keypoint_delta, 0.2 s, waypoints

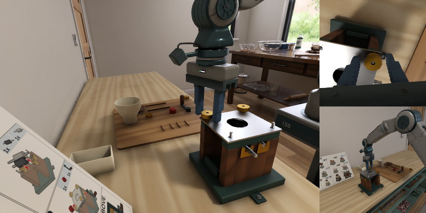R 107 186 385, 0 100 0, -55 0 83, 45. Base. Camera 342, -2 39 92, 100 6 0

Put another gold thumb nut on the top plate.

R500479501501501500501501499 B500500500
